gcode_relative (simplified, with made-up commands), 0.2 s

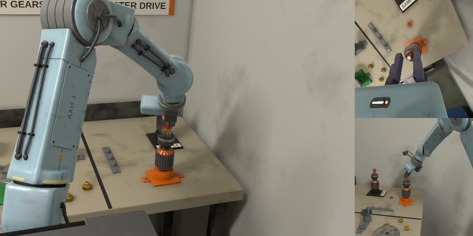R 471 -387 178, 48 -21 -86, -38 -92 1, 23. Camera -551 19 688, 84 -35 -41, -35 -93 8

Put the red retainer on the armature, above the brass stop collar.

G91 G1 X0.1 Y-0.6 Z1.9 A0.0 B0.0 C0.0 S32.4
